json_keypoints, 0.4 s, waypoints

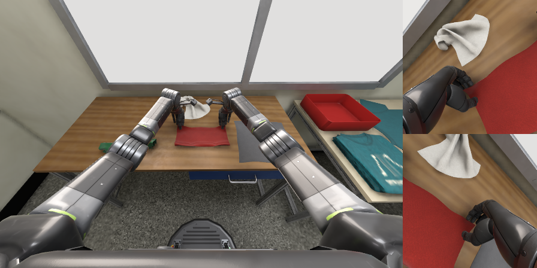R 635 -123 877, -31 -1 -95, 95 3 -31, 31, tips 15 24 124, 21 69 125, 4 70 125, -13 70 121, -27 72 109. L 632 119 877, -31 1 -95, -95 3 31, 31, tips 15 -24 124, 21 -69 125, 4 -69 125, -12 -70 122, -27 -71 109. Base. Head 0 49. Camera 76 0 1444, 65 0 -76, 0 -100 0
{"right": {"points": [672.5, -121.3, 991.0, 610.9, -123.5, 885.0, 658.9, -121.9, 869.1], "thumb": [15.2, 23.7, 124.4], "index": [20.9, 69.1, 125.4], "middle": [3.9, 69.7, 125.2], "ring": [-12.8, 69.9, 121.2], "little": [-27.4, 72.0, 109.4]}, "left": {"points": [669.9, 117.6, 990.8, 608.3, 119.5, 884.7, 656.3, 117.8, 868.9], "thumb": [15.2, -23.8, 124.3], "index": [20.8, -69.3, 125.0], "middle": [4.2, -69.5, 125.1], "ring": [-12.2, -70.1, 121.8], "little": [-27.5, -71.5, 108.9]}, "base": [0.0, 0.0, 0.000], "head": [-0.001, 0.849]}

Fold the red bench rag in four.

{"right": {"points": [670.1, -123.5, 1020.6, 612.7, -125.7, 912.2, 661.7, -124.0, 898.2], "thumb": [15.2, 23.8, 124.4], "index": [20.8, 69.8, 125.5], "middle": [3.9, 69.8, 125.1], "ring": [-12.8, 70.0, 121.2], "little": [-27.0, 72.1, 109.3]}, "left": {"points": [666.9, 119.6, 1021.0, 609.9, 121.4, 912.4, 658.6, 119.8, 898.6], "thumb": [15.2, -23.9, 124.3], "middle": [3.8, -70.1, 125.5], "ring": [-12.1, -70.2, 121.7], "little": [-27.2, -71.0, 109.8]}, "base": [0.0, 0.2, 0.000]}
